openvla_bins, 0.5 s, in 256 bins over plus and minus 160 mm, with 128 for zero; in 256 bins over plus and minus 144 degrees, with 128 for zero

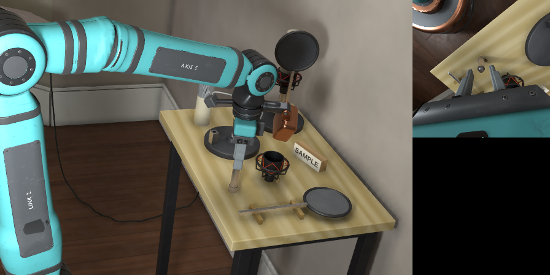R 75 50 1601, -12 85 51, 5 -51 86, 36. Camera 944, 12 -85 -51

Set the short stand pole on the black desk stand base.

125 157 145 128 128 128 84
